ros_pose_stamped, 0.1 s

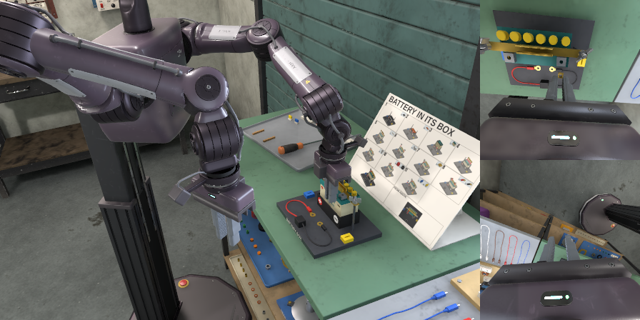R 355 -431 294, 0 1 -100, -87 50 1, 21. L 546 -78 131, 0 0 -100, 50 -86 0, 9. Base. Camera 531 -986 814, -21 83 -52, 98 19 -8
right_pose: {position: {x: 0.3551, y: -0.4306, z: 0.2938}, orientation: {x: 0.500, y: -0.866, z: -0.003, w: 0.000}}
right_gripper: {position: 0.0207}
left_pose: {position: {x: 0.5463, y: -0.0780, z: 0.1308}, orientation: {x: -0.965, y: -0.260, z: 0.001, w: 0.001}}
left_gripper: {position: 0.0086}
base: {forward: 0.0000, left: 0.0000, turn_left: 0.000}

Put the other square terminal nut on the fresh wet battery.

right_pose: {position: {x: 0.3548, y: -0.4306, z: 0.2938}, orientation: {x: 0.500, y: -0.866, z: -0.003, w: 0.000}}
left_pose: {position: {x: 0.5462, y: -0.0763, z: 0.1307}, orientation: {x: -0.965, y: -0.261, z: 0.001, w: 0.001}}
left_gripper: {position: 0.0000}
base: {forward: 0.0001, left: -0.0001, turn_left: 0.000}
